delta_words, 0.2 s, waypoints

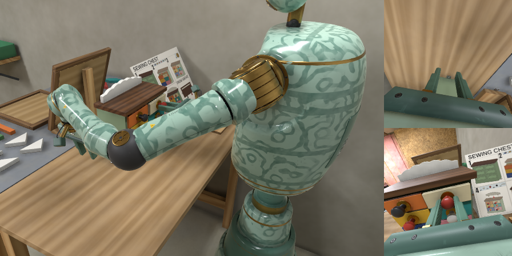R -84 534 1112, -89 10 44, 44 0 90, 28. L -303 572 822, 12 97 23, -90 0 45, 35. Base. Camera 716, 2 49 87, 100 -5 0

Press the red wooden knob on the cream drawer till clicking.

R right 2 tipaway 0 close 27 L right 0 B500500500
